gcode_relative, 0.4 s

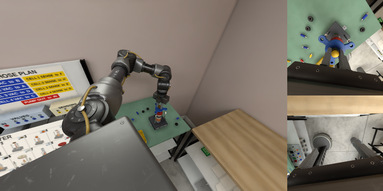R 422 -473 1319, 0 0 -100, 0 -100 0, 110. L 491 430 1072, -1 0 -100, 31 -95 0, 23. Head 56 41. Camera 98 69 1635, 42 63 -65, 83 -56 0

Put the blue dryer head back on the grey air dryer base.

T2 G91 G1 X2.3 Y-3.1 Z-10.3 A0.0 B0.0 C0.0 S0.0
